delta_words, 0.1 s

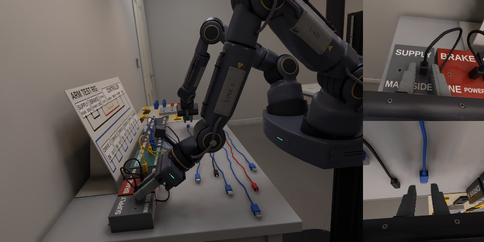R 3 325 1278, -2 75 66, -100 0 -3, 24. L -136 305 528, -82 57 -2, -3 0 100, 24. Base. Camera 371, -3 25 97, 99 10 0

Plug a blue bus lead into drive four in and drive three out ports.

R right 0 L right 4 up 2 away 1
